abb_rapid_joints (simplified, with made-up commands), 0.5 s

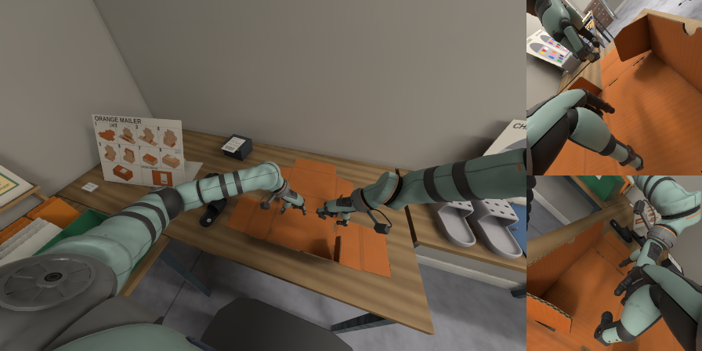R joints 110 40 -132 98 -1 20 84, 448 -66 919, -4 -2 -100, 9 100 -2, 18, tips 14 18 90, 14 60 92, 5 37 62. L joints 49 37 -52 91 91 -68 -7, 476 57 868, 0 1 -100, -26 97 1, 48, tips 13 1 106, 13 -82 106, 5 -36 62. Torso joints 294. Base. Camera 116 27 1424, 65 25 -72, 33 -94 -3
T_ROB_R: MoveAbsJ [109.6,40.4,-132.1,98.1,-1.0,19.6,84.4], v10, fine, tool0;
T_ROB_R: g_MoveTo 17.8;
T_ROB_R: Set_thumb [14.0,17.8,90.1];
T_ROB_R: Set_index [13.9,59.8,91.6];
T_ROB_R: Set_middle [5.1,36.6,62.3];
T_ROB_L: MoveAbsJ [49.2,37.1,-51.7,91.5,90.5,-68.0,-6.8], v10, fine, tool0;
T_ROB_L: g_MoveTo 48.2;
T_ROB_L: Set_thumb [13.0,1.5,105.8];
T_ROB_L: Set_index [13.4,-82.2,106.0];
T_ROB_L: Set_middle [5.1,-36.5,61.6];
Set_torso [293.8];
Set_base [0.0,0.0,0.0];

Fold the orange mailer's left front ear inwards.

T_ROB_R: MoveAbsJ [99.4,24.9,-129.2,81.2,5.8,10.5,90.7], v300, fine, tool0;
T_ROB_R: g_MoveTo 16.3;
T_ROB_R: Set_thumb [13.8,19.1,90.2];
T_ROB_R: Set_index [13.6,60.1,91.6];
T_ROB_R: Set_middle [5.0,36.6,63.1];
T_ROB_L: MoveAbsJ [41.2,55.9,-47.6,118.1,88.8,-68.0,-5.2], v300, fine, tool0;
T_ROB_L: g_MoveTo 41.9;
T_ROB_L: Set_thumb [12.8,-3.4,105.7];
T_ROB_L: Set_index [12.7,-74.8,106.6];
T_ROB_L: Set_middle [5.1,-36.4,61.6];
Set_base [-0.3,0.0,0.0];
